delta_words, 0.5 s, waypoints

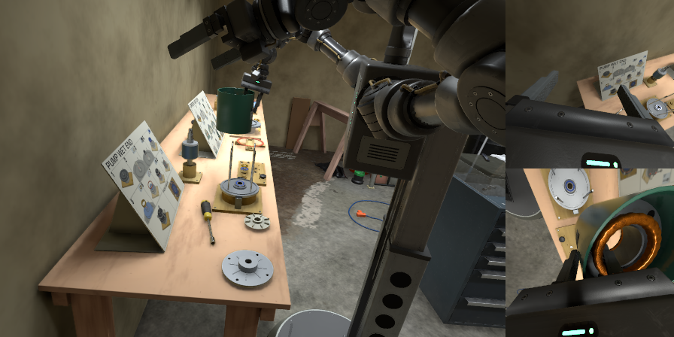R 11 253 1201, -20 98 -1, -98 -20 -5, 42. L -85 39 547, -81 50 31, 44 17 88, 110. Base. Camera 575, 4 39 92, 99 -10 0

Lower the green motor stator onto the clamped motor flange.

R right 41 up 13 near 115 tipnear 1 tipleft 3 close 11 L right 4 up 1 near 2 tipaway 0 B500500500
